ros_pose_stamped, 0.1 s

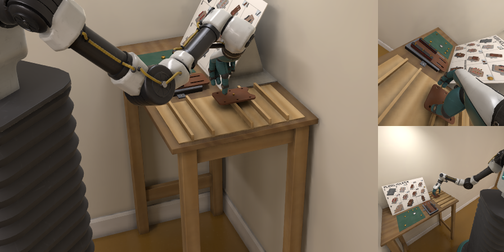R 552 -327 66, 0 0 -100, 67 74 0, 53, tips 15 13 125, 24 80 126, 6 81 126, -10 41 66, -21 39 60. Base. Camera -885 -1052 851, 75 44 -50, 48 -87 -4
pose: {position: {x: 0.5518, y: -0.3267, z: 0.0657}, orientation: {x: 0.359, y: 0.933, z: 0.000, w: 0.000}}
gripper: {position: 0.0526}
thumb: {thumb_x: 0.0149, thumb_y: 0.0134, thumb_z: 0.1253}
index: {index_x: 0.0242, index_y: 0.0804, index_z: 0.1263}
middle: {middle_x: 0.0065, middle_y: 0.0814, middle_z: 0.1259}
ring: {ring_x: -0.0097, ring_y: 0.0405, ring_z: 0.0659}
little: {little_x: -0.0210, little_y: 0.0390, little_z: 0.0599}
base: {forward: 0.0000, left: 0.0000, turn_left: 0.000}

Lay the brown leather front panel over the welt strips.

pose: {position: {x: 0.5755, y: -0.3453, z: 0.0584}, orientation: {x: 0.361, y: 0.933, z: 0.000, w: 0.000}}
gripper: {position: 0.0881}
thumb: {thumb_x: 0.0149, thumb_y: -0.0049, thumb_z: 0.1245}
index: {index_x: 0.0234, index_y: 0.0981, index_z: 0.1255}
middle: {middle_x: 0.0065, middle_y: 0.0979, middle_z: 0.1252}
little: {little_x: -0.0208, little_y: 0.0390, little_z: 0.0600}
